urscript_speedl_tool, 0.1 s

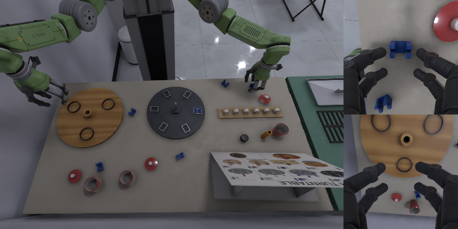R -461 534 327, 0 100 0, 99 0 15, 44, tips 18 -30 147, 18 30 146, -18 30 146, -18 -30 146. L 401 737 521, 0 100 0, 9 1 -100, 44, tips 18 30 146, 18 -29 146, -18 -29 146, -18 30 146. Base. Camera 774, -3 90 43, 100 3 0

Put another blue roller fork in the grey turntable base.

speedl(in_tool([0.000, 0.000, 0.000, 0.00, 0.00, 0.00]), a=5) # right
rq_move(167) # right
set_thumb([0.000, 0.000, 0.000]) # right
set_index([0.000, 0.000, 0.000]) # right
set_middle([0.000, 0.000, 0.000]) # right
set_ring([0.000, 0.000, 0.000]) # right
speedl(in_tool([0.007, 0.002, 0.049, 0.00, 0.00, 0.00]), a=5) # left
rq_move(168) # left
set_thumb([0.000, 0.000, 0.000]) # left
set_index([0.000, 0.000, 0.000]) # left
set_middle([0.000, 0.000, 0.000]) # left
set_ring([0.000, 0.000, 0.000]) # left
set_base([0.000, 0.000, 0.00])
